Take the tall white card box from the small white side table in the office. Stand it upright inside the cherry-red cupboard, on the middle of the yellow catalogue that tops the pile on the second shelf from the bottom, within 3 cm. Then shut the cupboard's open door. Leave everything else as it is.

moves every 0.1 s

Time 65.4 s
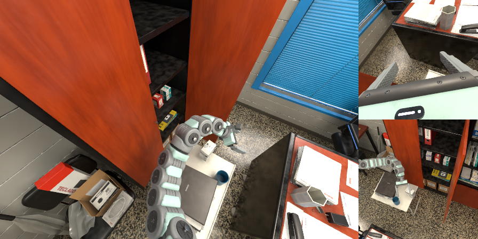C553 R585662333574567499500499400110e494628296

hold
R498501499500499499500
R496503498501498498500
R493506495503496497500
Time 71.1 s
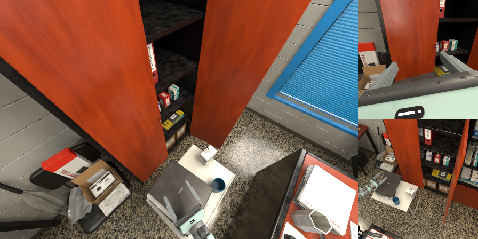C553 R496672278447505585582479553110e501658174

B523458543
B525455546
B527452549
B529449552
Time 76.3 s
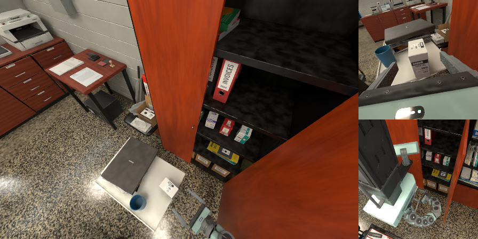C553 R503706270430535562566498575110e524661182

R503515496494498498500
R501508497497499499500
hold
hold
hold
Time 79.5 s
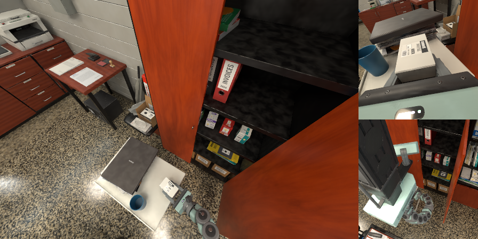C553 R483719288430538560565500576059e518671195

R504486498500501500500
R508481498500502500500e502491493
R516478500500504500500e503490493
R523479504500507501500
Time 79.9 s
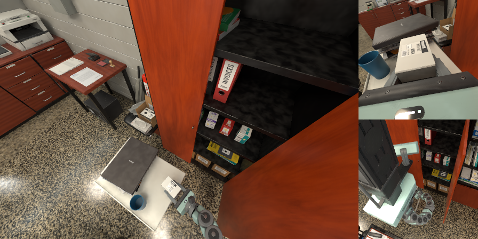C553 R488712288432539563568500573059e519667192

R531486510500511501500
R537491516500514501500
R541495521501516500500
R544497523501518500500
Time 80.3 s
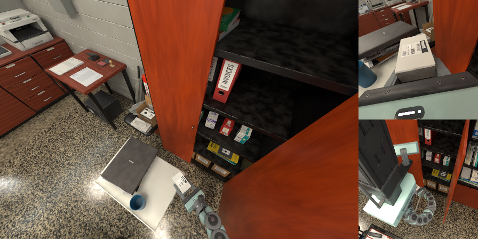C553 R501708293444538573579500561059e521665190

R544498523500518500500
R545498523500519500500
R545497523500519499500
R545498522500519499500
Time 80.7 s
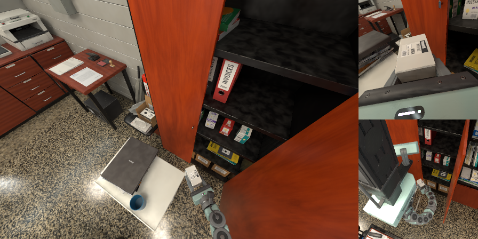C554 R522707303467539586593500536059e522665191

R547497522500519500500
R547497522500519500500
R546497521500519500500
R546497520500519499500
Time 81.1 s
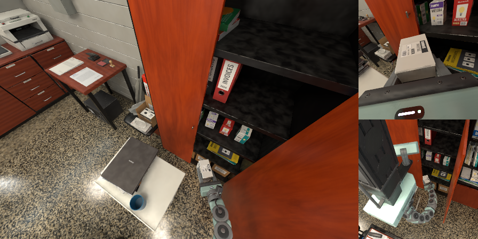C553 R541706312490539592599501511059e526664195

R542497518500517499500
R536497516500515500500
R526498511500511500500
R516499507500508499500
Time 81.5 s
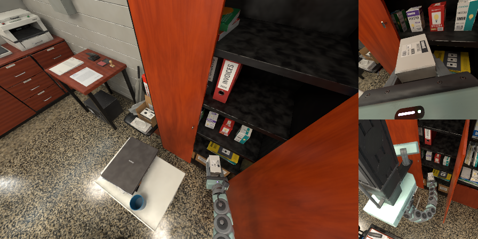C553 R554705318505539592600500494059e531662200

R507500503
hold
hold
hold
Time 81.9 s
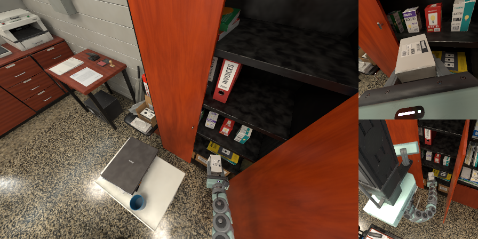C553 R555705318509539592600500490059e532661200

hold
hold
R501502500
R501506500e496511500
R500511500e497515500
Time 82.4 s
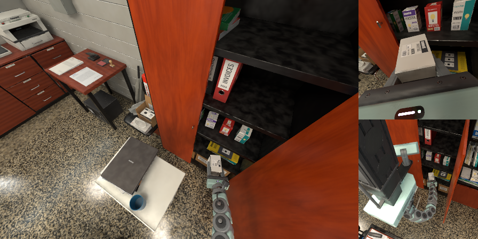C553 R555705318509539592600500490059e531661200

R500515500e500518499
R500520500e500521499
R500524500e499525500
R500528500e497528501
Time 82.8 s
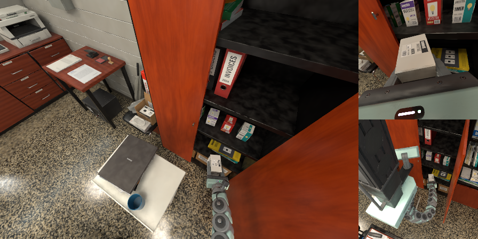C554 R555705318509539592600500490059e531662200

R501528500e497528501
R500525500e499525500
R500523500e500523500
R500523500e500523500
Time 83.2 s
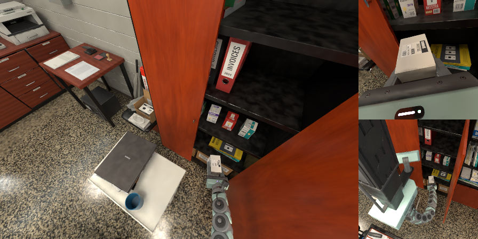C554 R555707319509539592600500490059e530662201

R500523500e500523500
R500521500e501521499
R500523500e500522499
R500522500e501522499
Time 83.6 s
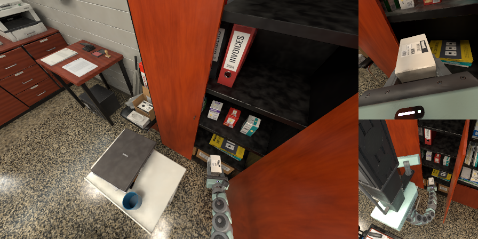C553 R556707319509539592600500490059e530662201

R500522500e501522499
R500523500e500523500
R500522500e500522500
R500521500e500521500
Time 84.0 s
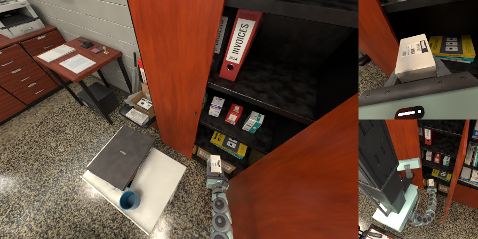C553 R555707319509539592600500490059e530662201

R500519500e501520499
R500521500e500522499
R500523500e500524500
R501523500e500523500
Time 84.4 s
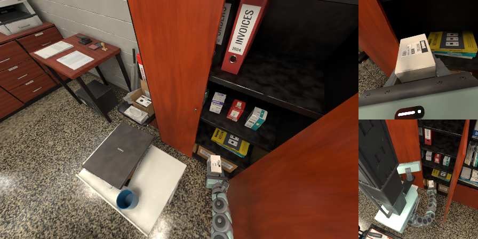C554 R555707318509539592600500490059e530663201

R501522500e500522500
R500521500e500521500
R499521500e500521499
R500518500e503518499
